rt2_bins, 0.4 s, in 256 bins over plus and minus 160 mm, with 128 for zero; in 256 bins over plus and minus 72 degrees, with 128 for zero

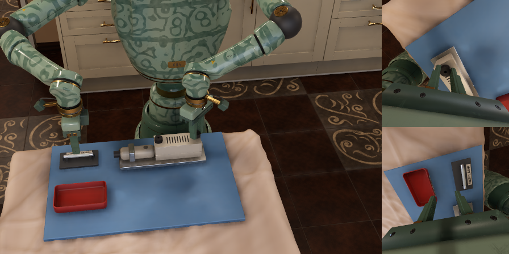R 460 -333 918, 0 -1 -100, -100 2 0, 46. L 413 26 877, -1 0 -100, 72 -69 -1, 24. Base. Camera 1635 -178 1949, -75 11 -65, 15 99 0

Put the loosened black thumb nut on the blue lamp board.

0 128 128 128 128 128 128 148 131 128 136 127 128 115 212 128 128 128
